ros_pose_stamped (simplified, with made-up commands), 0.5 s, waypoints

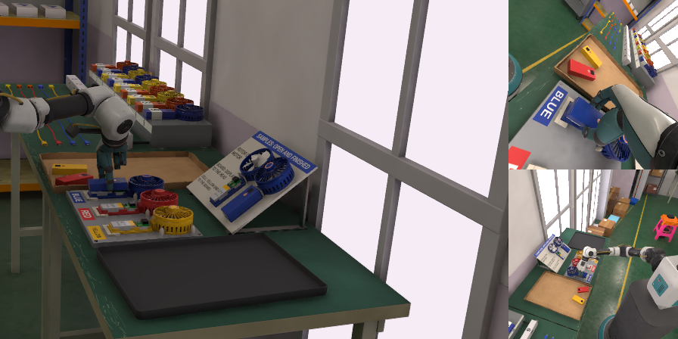R 419 -437 49, 9 -5 -99, 54 84 1, 37, tips 16 20 124, 23 71 126, 6 71 125, -10 43 56, -22 42 51. Base. Camera -831 -1784 645, 78 56 -28, 60 -79 9
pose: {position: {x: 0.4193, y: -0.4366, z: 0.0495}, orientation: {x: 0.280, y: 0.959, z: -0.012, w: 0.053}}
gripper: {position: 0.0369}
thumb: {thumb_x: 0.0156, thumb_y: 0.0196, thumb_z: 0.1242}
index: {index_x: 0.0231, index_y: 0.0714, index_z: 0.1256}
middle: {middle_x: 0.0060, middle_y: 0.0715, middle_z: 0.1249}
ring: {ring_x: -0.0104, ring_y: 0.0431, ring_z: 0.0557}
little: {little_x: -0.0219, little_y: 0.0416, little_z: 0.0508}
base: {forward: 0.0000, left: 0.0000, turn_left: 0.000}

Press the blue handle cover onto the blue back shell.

pose: {position: {x: 0.4179, y: -0.4369, z: 0.0362}, orientation: {x: 0.280, y: 0.959, z: -0.012, w: 0.053}}
gripper: {position: 0.0220}
thumb: {thumb_x: 0.0181, thumb_y: 0.0514, thumb_z: 0.1150}
index: {index_x: 0.0216, index_y: 0.0551, index_z: 0.1215}
middle: {middle_x: 0.0052, middle_y: 0.0564, middle_z: 0.1200}
ring: {ring_x: -0.0107, ring_y: 0.0434, ring_z: 0.0555}
little: {little_x: -0.0215, little_y: 0.0415, little_z: 0.0508}
